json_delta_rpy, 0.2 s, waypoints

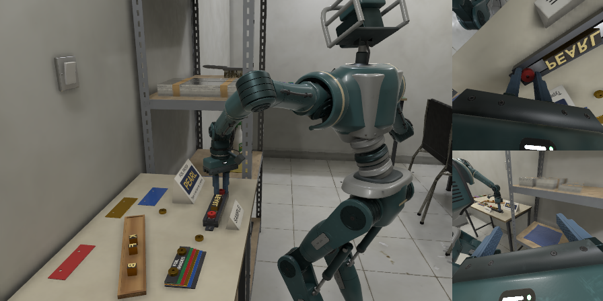R 331 -311 286, 30 95 -7, 93 -28 26, 110. L 254 442 35, 0 0 -100, 14 99 0, 25. Base. Camera -564 1155 534, 71 -64 -31, -67 -74 -1

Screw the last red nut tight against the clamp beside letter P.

{"right": {"position": {"x": 0.1, "y": -0.4, "z": -0.5}}, "left": {"position": {"x": -0.2, "y": -1.8, "z": 0.9}, "rotation": {"roll": -0.2, "pitch": -0.1, "yaw": -0.6}, "grip": 0.32}, "base": {"forward": -0.2, "left": 0.3, "turn_left": 0.0}}
